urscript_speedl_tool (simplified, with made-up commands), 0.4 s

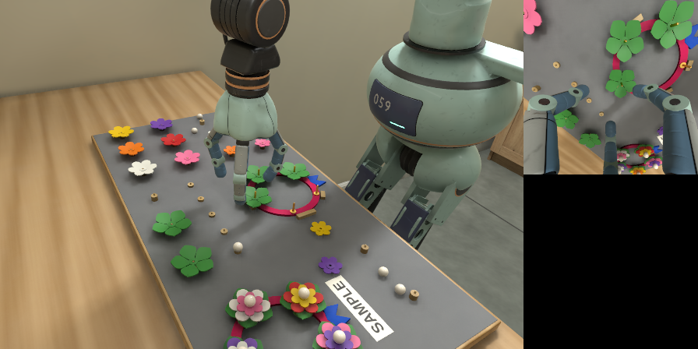R -9 361 515, 0 100 -1, 84 0 -55, 71, tips 0 -44 147, 38 22 146, -38 22 146. Base. Camera 437, 3 56 83, 100 -5 0

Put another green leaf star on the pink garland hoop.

speedl(in_tool([-0.135, -0.058, -0.002, 0.01, 0.01, 0.71]), a=5)
rq_move(127)
set_thumb([0.000, 0.000, 0.000])
set_index([0.000, 0.000, 0.000])
set_middle([0.000, 0.000, 0.000])
set_base([0.000, 0.000, 0.000])
